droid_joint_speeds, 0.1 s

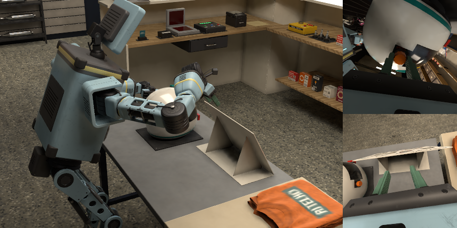R joints 115 66 -75 119 -108 80 47, 537 -313 363, 60 5 -80, 9 -100 1, 50. L joints 58 39 -33 59 -41 90 92, 524 257 160, -2 -100 0, 98 -2 -18, 30. Torso joints 437. Base. Camera -471 -1832 1139, 42 80 -42, 89 -46 0

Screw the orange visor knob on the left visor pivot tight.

[0.00, 0.00, 0.00, 0.00, 0.00, 0.00, 0.00, 0.54, -0.03, -0.02, -0.01, 0.08, -0.01, -0.07, 0.02, 0.84, 0.000, 0.000, 0.000, 0.00]
